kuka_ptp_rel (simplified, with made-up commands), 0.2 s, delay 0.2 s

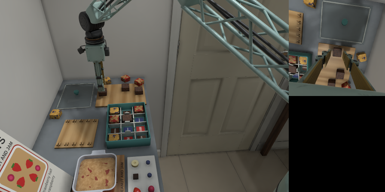R joints 49 59 65 0 57 -49, 682 -751 81, 0 0 -100, 1 -100 0, 54. Torso joints 171. Camera 534 184 677, -7 -80 -59, -100 9 0

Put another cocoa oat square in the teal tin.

PTP_REL {A1 0.01, A2 0.37, A3 0.01, A4 0.00, A5 -0.33, A6 -0.21}
